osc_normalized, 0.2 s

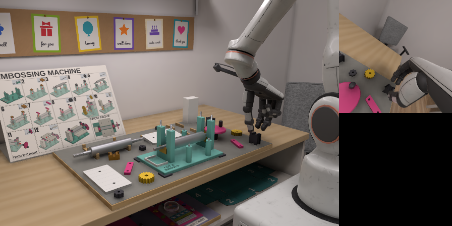R 450 -264 85, 0 0 -100, -6 -100 0, 31, tips 21 41 177, 34 93 178, 9 93 178, -14 57 94, -30 56 84. Base. Camera -160 634 415, 75 -61 -27, -63 -78 2

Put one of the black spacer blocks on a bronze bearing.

[-0.005, -0.001, -0.094, 0.000, 0.000, 0.000, 0.55, 0.000, 0.000, 0.000, 0.000, 0.000, 0.000, 0.000, 0.000, 0.000, 0.000, 0.000, 0.000, 0.000, 0.000, 0.000, 0.000, 0.000, 0.000]
